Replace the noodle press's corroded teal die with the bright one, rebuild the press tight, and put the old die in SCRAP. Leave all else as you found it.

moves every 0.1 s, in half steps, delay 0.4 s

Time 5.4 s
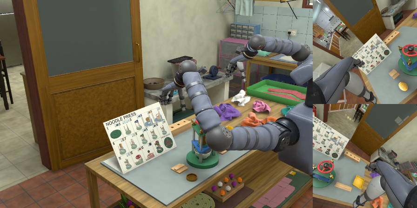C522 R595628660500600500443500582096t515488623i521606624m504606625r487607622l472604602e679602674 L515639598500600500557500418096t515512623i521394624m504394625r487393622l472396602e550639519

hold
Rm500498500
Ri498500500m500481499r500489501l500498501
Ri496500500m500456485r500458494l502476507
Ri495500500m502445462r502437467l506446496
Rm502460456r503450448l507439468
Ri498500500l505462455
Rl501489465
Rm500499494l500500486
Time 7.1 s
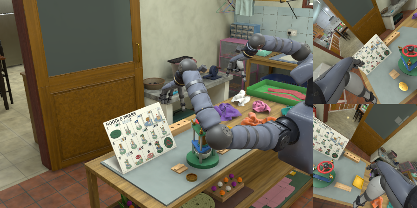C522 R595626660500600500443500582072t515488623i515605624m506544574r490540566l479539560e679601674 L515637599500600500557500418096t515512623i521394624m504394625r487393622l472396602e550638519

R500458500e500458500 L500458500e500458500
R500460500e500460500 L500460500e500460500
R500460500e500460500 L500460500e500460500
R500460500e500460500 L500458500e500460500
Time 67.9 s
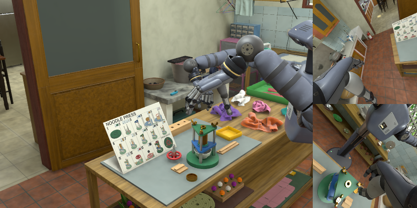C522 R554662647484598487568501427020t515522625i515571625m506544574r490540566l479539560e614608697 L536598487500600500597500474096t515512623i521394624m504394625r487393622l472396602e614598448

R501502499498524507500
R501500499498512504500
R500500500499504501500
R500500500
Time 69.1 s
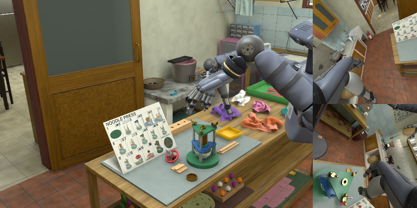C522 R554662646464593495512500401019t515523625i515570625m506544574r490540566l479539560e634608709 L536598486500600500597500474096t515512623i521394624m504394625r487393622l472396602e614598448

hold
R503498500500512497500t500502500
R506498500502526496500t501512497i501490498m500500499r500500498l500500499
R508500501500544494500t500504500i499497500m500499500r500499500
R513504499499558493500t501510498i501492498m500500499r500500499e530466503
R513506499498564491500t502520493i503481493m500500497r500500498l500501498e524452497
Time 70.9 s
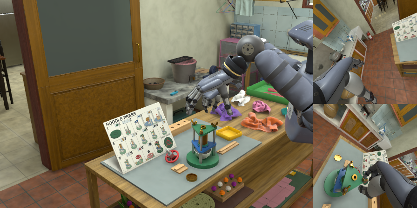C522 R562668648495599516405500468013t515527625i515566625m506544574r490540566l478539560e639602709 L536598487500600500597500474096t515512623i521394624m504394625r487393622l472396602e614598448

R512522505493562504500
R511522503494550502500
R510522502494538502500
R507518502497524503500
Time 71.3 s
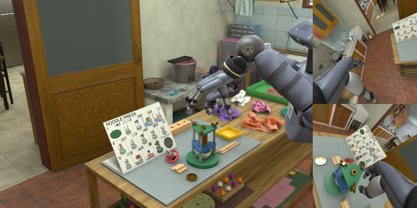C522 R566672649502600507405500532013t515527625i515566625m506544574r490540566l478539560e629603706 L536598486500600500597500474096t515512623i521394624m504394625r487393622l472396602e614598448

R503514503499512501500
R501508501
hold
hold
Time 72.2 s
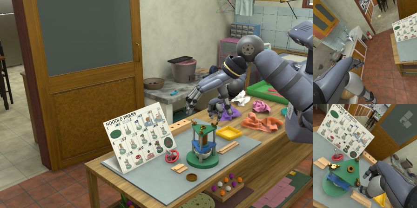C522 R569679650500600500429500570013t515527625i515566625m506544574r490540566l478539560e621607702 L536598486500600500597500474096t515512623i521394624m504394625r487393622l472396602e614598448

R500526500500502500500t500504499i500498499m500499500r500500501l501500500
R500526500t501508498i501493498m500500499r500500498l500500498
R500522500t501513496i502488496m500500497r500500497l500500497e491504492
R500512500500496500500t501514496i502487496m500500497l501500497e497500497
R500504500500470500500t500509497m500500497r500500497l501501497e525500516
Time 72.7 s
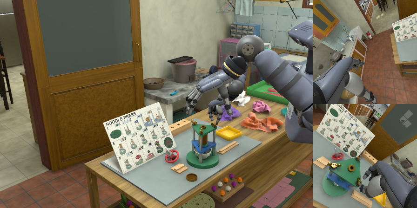C522 R569682650500600500429500571005t515533623i516561624m506544573r490540565l479539559e620608702 L536598486500600500597500474096t515512623i521394624m504394625r487393622l472396602e614598448

R500504500500442500500t498488503i498510503m500500502r500500502l500500502
R501504501500428500500t497486503i498512503m500499503r500501503l500500502
R501506501499426499500t496484503i498512503e572498535
R501502501500426500500m500500502r500500502l500500502
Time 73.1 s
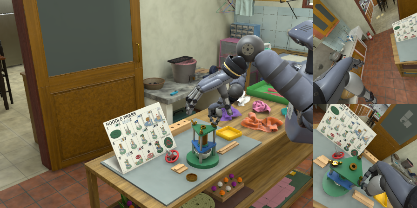C522 R569686650500600500427500568000t517540622i517555623m506543571r490540563l479539556e619609701 L536598486500600500597500474096t515512623i521394624m504394625r487393622l472396602e614598448

R500498500500426500500t499500500i500499500e571516528
R501500499500426500500t499503500i500496500
R501500499499428501500t499506499i501495499e549516516
R501500499497432500500t500512498i502490498m500500499r500500499l500500499
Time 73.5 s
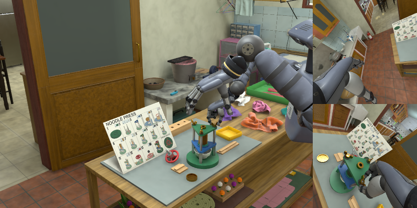C522 R569686650501600500403501522014t515526625i515567626m506543573r490541565l479539558e631609708 L536598487500600500597500474096t515512623i521394624m504394625r487393622l472396602e614598448

R500500497499434499500t500516496i502486496m500500497r500500497l501500497
R497498497500436500500t501515496i502487496
R499498496499440501500t501514496i502489497m500500497r500500497l501501497e494510500
R500498497499440501500t502515496i502488497m500500497r500500497l501501497e494534502
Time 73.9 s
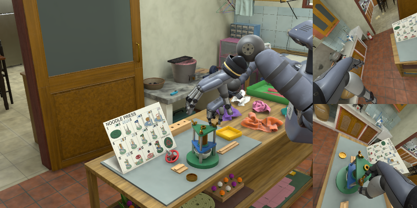C522 R569687650501600501405501468016t515525625i514568626m506543574r490540566l479539559e644612713 L536598487500600500597500474096t515512623i521394624m504394625r487393622l472396602e614598448

R500498497500432500500t502517495i502487496m500500497r500500497e484548500
R502498496500426500500t502515496i502488497m500500497r500500497l500500498e473554497
R503498495500420500500t501513497i502490497m500500497r500500497l500500498
R504498496500408500500t501511497i501491497m500500497l500500498
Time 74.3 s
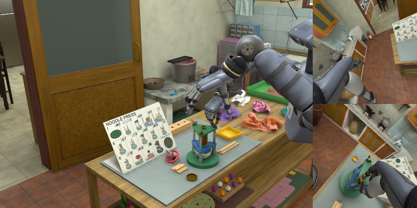C522 R569686650501600500429501429010t515528624i515563625m507543571r490540563l479540556e645611713 L536598486500600500597500474096t515512623i521394624m504394625r487393622l472396602e614598448

R504498496499398499500t501509498i501493498m500500497r500501498l500501498
R506498498500394497500t502508498i501494498e416508462
R504498499501414499500m500501498r499501499
R507498499501456499500r499502499l500501500
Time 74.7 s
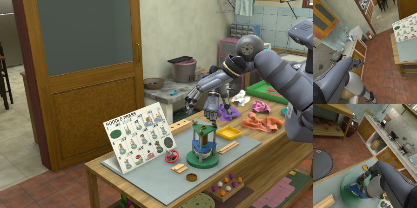C522 R568686650500600501480501402010t515529624i515564625m507543567r491540559l479540553e639621712 L536598487500600500597500474096t515512623i521394624m504394625r487393622l472396602e614598448

R508498501501486499500t502511498i501492498
Rt502514496i502490497
Ri502489497r500501499
R507496502501522499500i501490497l500500499
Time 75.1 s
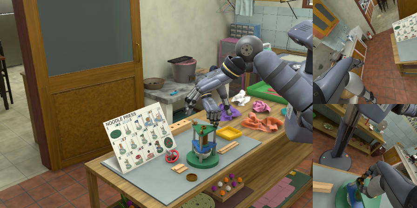C522 R568686650500600500544500410011t515528624i515564625m507544564r490541557l479541551e623624705 L535598486500600500597500474096t515512623i521394624m504394625r487393622l472396602e614598448

R507490502501566499500t504513497e556492530
R508486503503598500500e581482540
R510484502501608499500t503511497i501494498m500501499e588478536
R509482498500604500500t503508498i501497499e582474529
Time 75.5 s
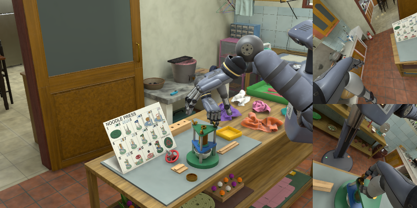C522 R568686650500600499545500411011t514528624i515563625m507544563r490543556l478542551e622624704 L536598487500600500597500474096t515512623i521394624m504394625r487393622l472396602e614598448

R507484496500590500500t502499500i499506502m500499505r500498505l501498504e561472518
R502488496500578500500t500494502m499498512r500497510l501497509
R499492499500572500500
R499494501501568501500
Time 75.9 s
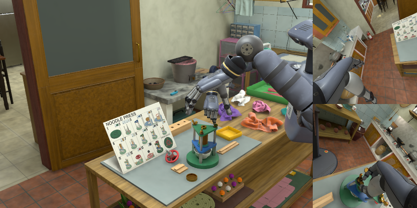C522 R569684651501600501476501403003t514533623i516556623m507545563r490543556l478542551e636621711 L536598487500600500597500474096t515512623i521394624m504394625r487393622l472396602e614598448

R501494501500568500500e513486502
R503492500500570500500
R500494500500572500500
R496496498501578501500
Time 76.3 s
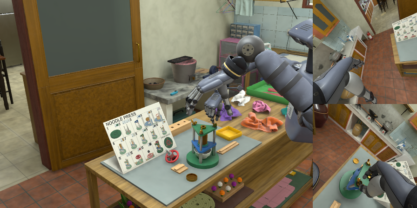C522 R569681650501600501426501433009t515530624i515564625m506543573r490540565l479539559e647616714 L536598486500600500597500474096t515512623i521394624m504394625r487393622l472396602e614598448

R497500500501584501500e444496485
R497500500500592500500
R499500499500602500500
R500502500500610500500e388500447
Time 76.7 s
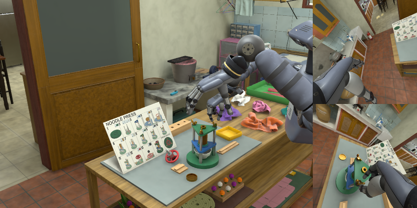C522 R569680650501600500402501481009t515530625i515564625m506543574r490540566l479539560e647615714 L536598486500600500597500474096t515512623i521394624m504394625r487393622l472396602e614598448

R499502501500612500500
R499500499501612499500e399486432
R501502499501612499500e413476432
R501506501503612497500
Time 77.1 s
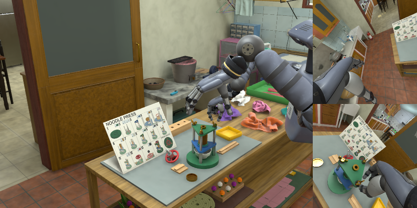C522 R569680650500600499414500551009t515530625i515564625m506543574r490540566l479539560e631615709 L536598487500600500597500474096t515512623i521394624m504394625r487393622l472396602e614598448

R501514499500604497500e452526457
R501524499500566497500e472524474
R501530501500516500500
R503520503500456500500
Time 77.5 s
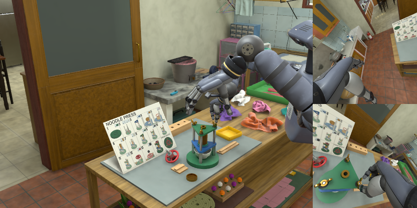C522 R569680650499600500482500598009t515530625i515564625m506543574r490540566l479539560e611613695 L536598486500600500597500474096t515512623i521394624m504394625r487393622l472396602e614598448

R501506501499410499500
R501502501500392500500i500499500e548474543
R501500501500388500500
R500500500500388500500e580478557
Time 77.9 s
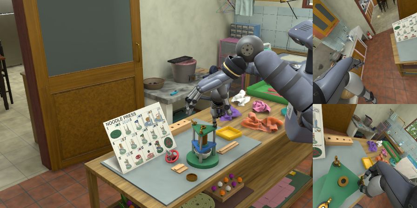C522 R569686650500600500515500599009t515530625i515564625m506543574r490540566l479539560e604618689 L536598486500600500597500474096t515512623i521394624m504394625r487393622l472396602e614598448

R500500500500388500500t499501499
R503500500499388499500t498501499e608492559
R503500500497390500500i500498499
R500498500499402501500
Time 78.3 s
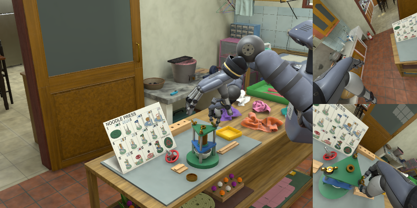C522 R569686650500600500438500578010t516529625i515565626m506543574r490540566l479539560e614613698 L536598486500600500597500474096t515512623i521394624m504394625r487393622l472396602e614598448

R500500500499414501500e563490519
R500500500497422500500
R500498500497434500500i500497500
R499498501499444501500
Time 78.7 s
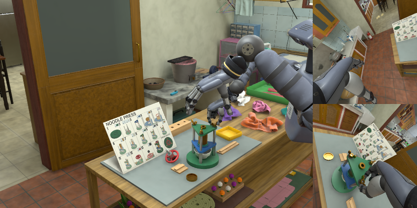C522 R569686650501600501400501506009t516530624i515565625m506543574r490540566l479539560e635611710 L536598487500600500597500474096t515512623i521394624m504394625r487393622l472396602e614598448

R499498501500448500500e500494500
R499498501500448500500t499500501e496520501
R499500501500442500500e497542505
R501500501500436500500e494552505
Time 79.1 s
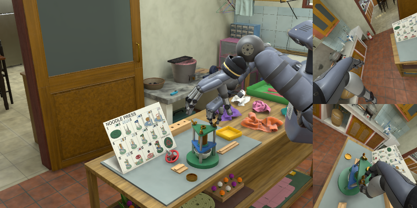C522 R569686650500600500412501453009t515530624i515565626m506543574r490540566l479539560e644608712 L536598486500600500597500474096t515512623i521394624m504394625r487393622l472396602e614598448

R501500501500434500500t499501500e480554499
R500500500500426500500e468548494
R500500500500444500500i500497499
hold
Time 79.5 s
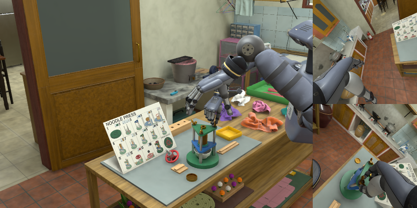C522 R569686650500600501439501421009t515529625i515564626m506543574r490540566l479539560e644612713 L536598486500600500597500474096t515512623i521394624m504394625r487393622l472396602e614598448

R500500500500496500500t499501499
hold
hold
R500500500500494500500t500501499i500499499
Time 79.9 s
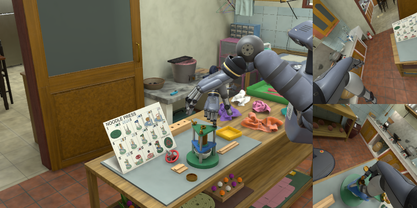C522 R569686650500600501477501403009t515530625i515563625m506543574r490540566l479539560e639621712 L536598486500600500597500474096t515512623i521394624m504394625r487393622l472396602e614598448

R500500500500468500500
R500500500500438500500t500501500i500499500
R500500500500414500500e431506470
R500498500499412499500
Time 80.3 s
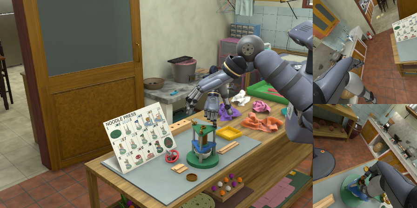C522 R569686650500600501478501402008t515530624i515563625m506543574r490540566l479539560e638621712 L536598486500600500597500474096t515512623i521394624m504394625r487393622l472396602e614598448

R500494500500486500500
R503488500500572500500e559490530
R505484503500608500500i500501500e586480536
R505484503501610501500t500499500e582474529
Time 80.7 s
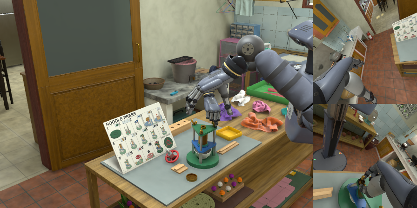C522 R569686650500600500529500404009t515530624i515564625m506543574r490540566l479539560e629623708 L536598487500600500597500474096t515512623i521394624m504394625r487393622l472396602e614598448

R500486500499596501500e570472521
R497490497499580501500
R497492497500570500500
R500492497500568500500
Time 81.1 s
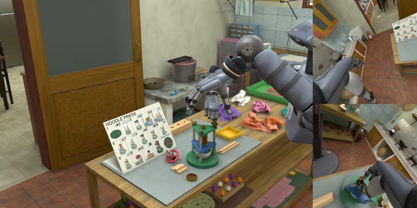C522 R569684650501600501480501402008t515530624i515563625m506543574r490540566l479539560e636621711 L536598487500600500597500474096t515512623i521394624m504394625r487393622l472396602e614598448

R503494500500568500500
R501494501500568500500e505510503
R500494500500568500500
R497496500500576500500
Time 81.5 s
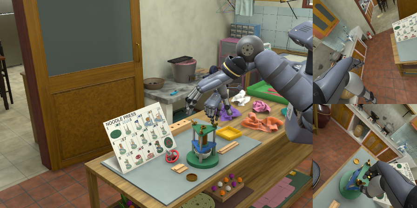C522 R569682650501600501428501431009t515529624i515564625m506543574r490540566l479539560e647616714 L536598486500600500597500474096t515512623i521394624m504394625r487393622l472396602e614598449

R496498498501584501500
R497500500500592500500
R499500501500604500500e404494467
R499500501500614500500
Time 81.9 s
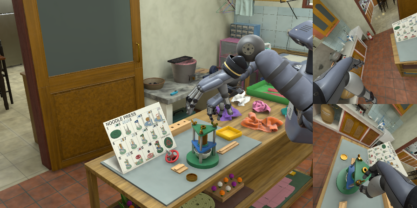C522 R569680650501600500403501476009t515529624i515564625m506543574r490540566l479539560e648617714 L536598487500600500597500474096t515512623i521394624m504394625r487393622l472396602e615598448

R497500500501618499500
R500504497501618499500e392494433
R501510499501618499500e409490434
R501516501503600497500
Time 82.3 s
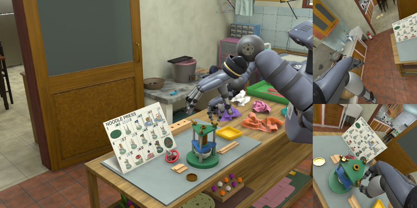C522 R569680650500600499412501548009t515529624i515564625m506543574r490540566l479539560e633618710 L536598487500600500597500474096t515512623i521394624m504394625r487393622l472396602e614598448

R503526500502554496500
R501528501500496497500
R500516503500438500500
R501506501500398500500e555478544
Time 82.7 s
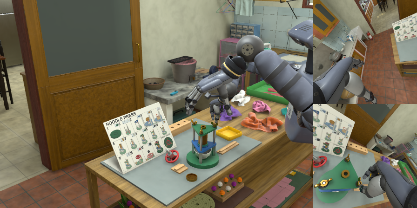C522 R569681650499600499481500598009t515529624i515564625m506543574r490540566l479539560e611618697 L536598486500600500597500474096t515512623i521394624m504394625r487393622l472396602e614598448

R503500500500384500500
R503498500500382500500t499501500e601478566
R503498500500382500500
R503500500499386501500
